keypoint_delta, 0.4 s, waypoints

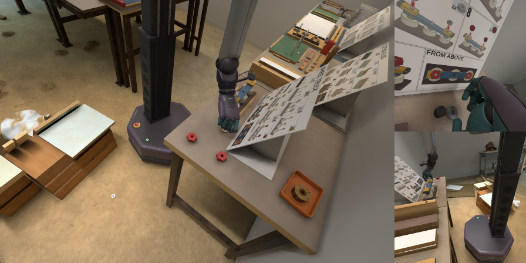R 212 561 482, 0 100 0, 28 0 -96, 22, tips 17 21 107, 17 73 107, 6 44 75, -10 40 66, -21 39 60. Base. Camera 1412, 13 78 61, 99 -17 0

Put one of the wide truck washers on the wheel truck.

R500535498498500506500500497t500500500i499500500m500500500r500500499l500500500 B500500500
